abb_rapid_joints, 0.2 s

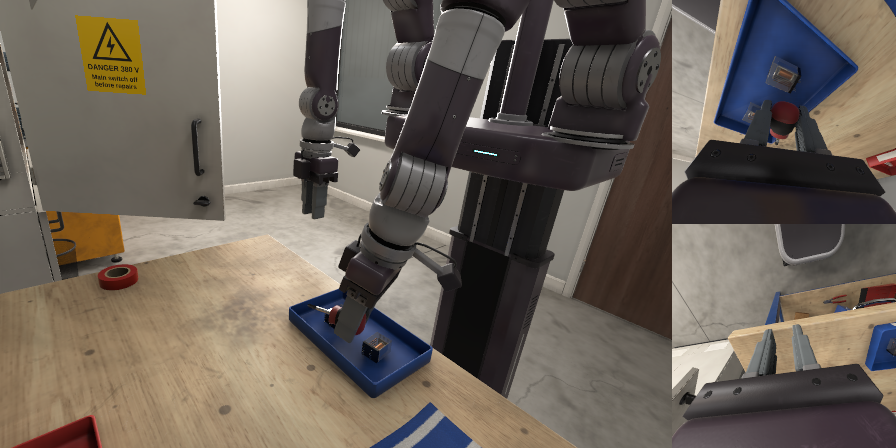R joints 5 18 49 111 6 2 -11, 315 -209 101, 1 0 -100, 0 100 0, 26. L joints -7 41 44 78 55 16 -114, 458 89 48, 10 -24 -97, 92 38 0, 35. Torso joints 891. Camera 771 402 370, -61 -71 -36, -77 63 7
T_ROB_R: MoveAbsJ [4.7,18.1,49.1,110.9,6.0,1.5,-10.6], vmax, fine, tool0;
T_ROB_R: g_MoveTo 25.7;
T_ROB_L: MoveAbsJ [-7.1,40.8,44.0,78.4,55.3,15.7,-114.0], vmax, fine, tool0;
T_ROB_L: g_MoveTo 35.0;
Set_torso [890.5];

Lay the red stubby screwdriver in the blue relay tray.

T_ROB_L: MoveAbsJ [-7.0,41.5,44.8,77.1,56.0,15.6,-114.7], vmax, fine, tool0;
T_ROB_L: g_MoveTo 25.1;
